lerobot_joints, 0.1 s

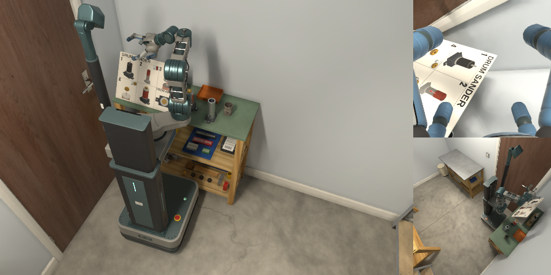R joints 53 -62 -21 113 -71 34 71, 358 174 421, 14 81 -57, 97 1 25, 124, tips 0 -70 157, 73 0 157, 0 73 157, -73 0 157. Torso joints 590. Base. Camera -997 -600 1449, 63 17 -76, 29 -96 3
{"j1.pos": 53.4, "j2.pos": -61.8, "j3.pos": -21.0, "j4.pos": 112.5, "j5.pos": -71.1, "j6.pos": 34.2, "j7.pos": 70.8, "grip.pos": 77, "thumb_x.pos": 0.0, "thumb_y.pos": -70.3, "thumb_z.pos": 157.3, "index_x.pos": 73.0, "index_y.pos": 0.0, "index_z.pos": 157.4, "middle_x.pos": 0.0, "middle_y.pos": 72.9, "middle_z.pos": 157.4, "ring_x.pos": -72.9, "ring_y.pos": 0.0, "ring_z.pos": 157.5, "t1.pos": 590.3, "forward.pos": 0.0, "left.pos": 0.0, "turn_left.pos": 0.0}

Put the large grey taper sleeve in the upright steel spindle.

{"j1.pos": 50.8, "j2.pos": -59.5, "j3.pos": -22.0, "j4.pos": 114.1, "j5.pos": -61.3, "j6.pos": 36.3, "j7.pos": 68.5, "grip.pos": 64, "thumb_x.pos": 0.0, "thumb_y.pos": -57.7, "thumb_z.pos": 157.3, "index_x.pos": 60.9, "index_y.pos": 0.0, "index_z.pos": 157.4, "middle_x.pos": 0.0, "middle_y.pos": 60.8, "middle_z.pos": 157.4, "ring_x.pos": -60.8, "ring_y.pos": 0.0, "ring_z.pos": 157.4, "t1.pos": 590.4, "forward.pos": 0.0, "left.pos": 0.0, "turn_left.pos": 0.0}
